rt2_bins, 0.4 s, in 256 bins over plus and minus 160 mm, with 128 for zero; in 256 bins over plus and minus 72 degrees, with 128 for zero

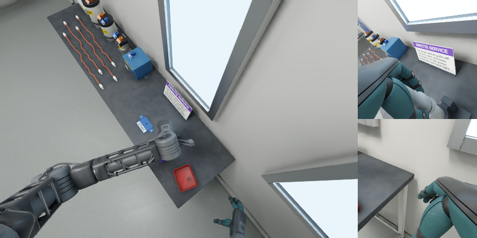R 177 -200 68, 17 39 -91, 91 -42 0, 96, tips 15 -12 123, 21 106 124, 4 106 125, -13 107 122. L 427 118 162, 1 -1 -100, -88 -47 0, 27, tips 16 -21 124, 24 -63 125, 7 -62 125, -10 -42 56. Base. Camera 214 15 934, 35 10 -93, 27 -96 0

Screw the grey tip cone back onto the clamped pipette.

0 128 128 128 128 128 128 0 128 128 128 128 128 128 128 128 128 128 128 128 127 126 127 129 127 39 225 128 124 127 128 129 128 128 129 128 128 128 128 128 128 128
